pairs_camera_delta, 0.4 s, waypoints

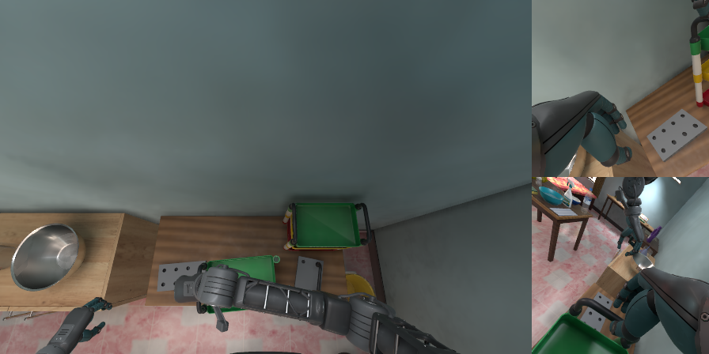R -206 338 654, -1 36 93, -100 9 -4, 22, tips 15 29 124, 24 65 125, 6 65 125, -10 40 65. L -498 428 667, 0 37 93, -1 93 -37, 30, tips 15 -24 124, 24 -70 125, 6 -69 125, -10 -41 66. Base. Head 0 69. Camera 1144, 0 -36 -93

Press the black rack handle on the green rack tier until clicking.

R: position x=+0 y=-1 z=-2 rotation rx=+0.1 ry=+0.1 rz=+0.0 grip=-1 thumb thumb_x=+0 thumb_y=+2 thumb_z=+0 index index_x=+0 index_y=-2 index_z=+0 middle middle_x=+0 middle_y=-2 middle_z=+0 ring ring_x=+0 ring_y=+0 ring_z=+0 | L: position x=+0 y=+0 z=+0 grip=+1 thumb thumb_x=+0 thumb_y=+0 thumb_z=+0 index index_x=+0 index_y=+0 index_z=+0 middle middle_x=+0 middle_y=+0 middle_z=+0 ring ring_x=+0 ring_y=+0 ring_z=+0 | base forward=+0 left=+0 turn_left=+0.0 | head pan=-0.2 tilt=+0.0
